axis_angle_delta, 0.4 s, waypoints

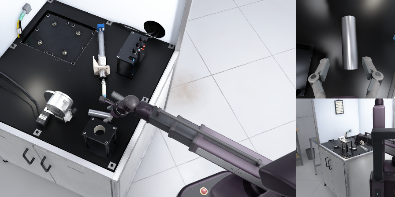R 610 501 55, 32 48 -82, 84 -55 1, 56. Camera -81 675 1487, 43 -24 -87, -37 -93 7

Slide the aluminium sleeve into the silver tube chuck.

position: 0.7 -0.5 0.0
